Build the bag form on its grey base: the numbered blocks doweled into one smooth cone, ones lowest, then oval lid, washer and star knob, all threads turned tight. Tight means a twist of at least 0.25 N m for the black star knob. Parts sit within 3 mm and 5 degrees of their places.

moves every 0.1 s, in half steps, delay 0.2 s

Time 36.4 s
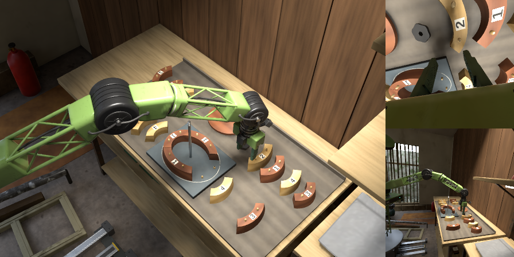C550 R543821483500600500566500425058e438717454

R531504423
R520502452
R511500475
hold
hold
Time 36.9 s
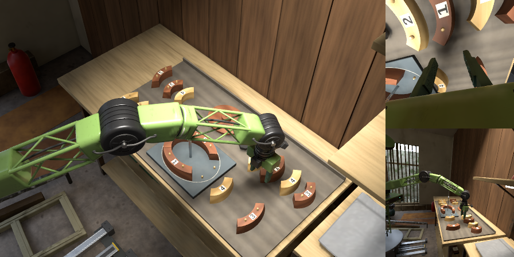C550 R552822461500600500566500425058e443723439

R500502500
hold
B501500500
B509503500
R500500500 B523509499
B537515498
B543518498
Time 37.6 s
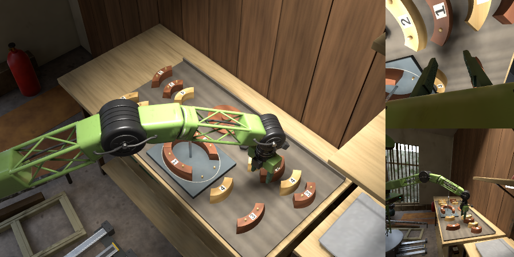C550 R553822461501600500566500425058e445723439

B540516498
B529511499
B512505499
hold
hold
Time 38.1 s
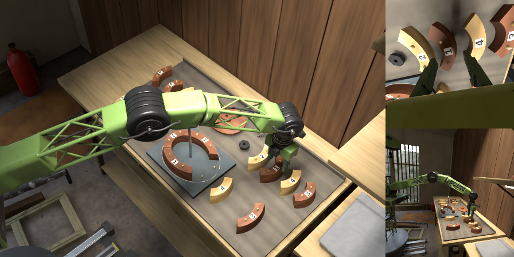C550 R569822474500600500566500425058e461723452

hold
hold
hold
hold
hold
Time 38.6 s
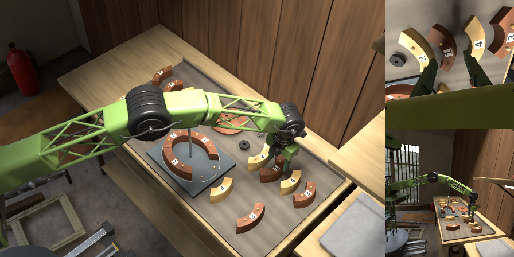C550 R569822474501600500566500425058e461723452

R500518500
R499540502
R499558502
R499558502
R500546500
R500532500
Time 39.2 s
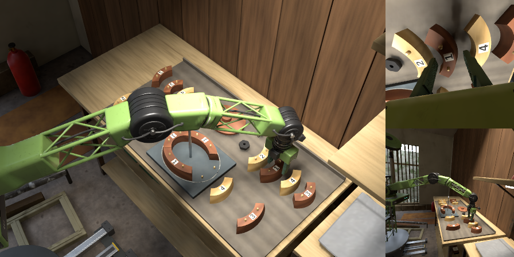C550 R569829474500600500566500425058e462727453

R500516500
hold
hold
hold
R500500500500500500462
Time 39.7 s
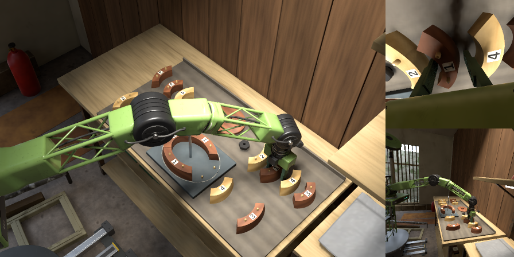C550 R569837474501600500566500425058e463731453

hold
hold
hold
hold
hold
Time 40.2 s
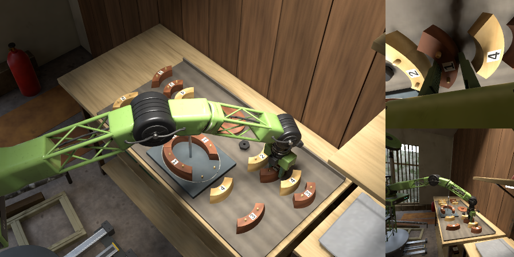C550 R569837474501600500566500425037e463731453

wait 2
R500498500
R500494500
R498480499
R494464493
R480448484
